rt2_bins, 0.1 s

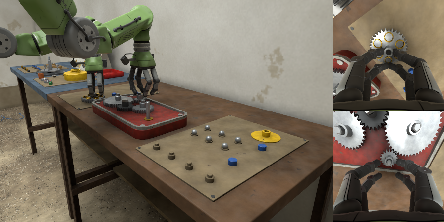R 489 -19 850, 0 0 -100, -16 99 0, 35, tips 18 -25 146, 18 25 146, -18 25 146, -18 -25 146. L 390 183 821, 0 0 -100, 50 87 0, 15, tips 18 15 146, 18 -16 146, -18 -5 141, -18 5 142. Base. Camera -9 -783 1082, 59 74 -32, 78 -62 -1

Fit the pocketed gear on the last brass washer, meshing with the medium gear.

0 128 118 137 128 128 137 200 128 128 128 128 128 128 128 128 128 128 128 128 128 121 144 128 128 128 254 129 129 129 128 128 128 128 128 128 128 128 128 128 128 128
